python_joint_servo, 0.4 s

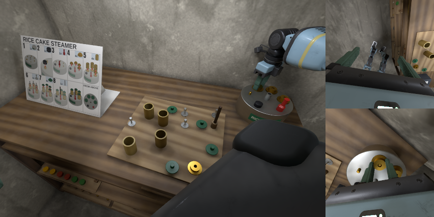R joints 92 84 -73 59 91 -84 -20, 381 -740 101, 0 0 -100, -9 -100 0, 32. L joints 141 44 -93 123 115 -93 95, 376 163 290, 0 0 -100, 27 -96 0, 110. Torso joints 424. Base. Head -36 45. Camera 171 -48 534, 57 -42 -71, -59 -81 0
right.servo_j([1.603, 1.473, -1.272, 1.034, 1.587, -1.464, -0.354])
right.gripper.move(0.032)
left.servo_j([2.464, 0.761, -1.619, 2.144, 2.001, -1.616, 1.658])
left.gripper.move(0.110)
torso.move(0.424)
base.move(0.000, 0.000, 0.000)
head.move(-0.630, 0.786)

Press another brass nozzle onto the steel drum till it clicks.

right.servo_j([1.606, 1.473, -1.267, 1.034, 1.582, -1.474, -0.356])
right.gripper.move(0.043)
left.servo_j([2.464, 0.762, -1.619, 2.145, 2.001, -1.615, 1.658])
head.move(-0.629, 0.786)
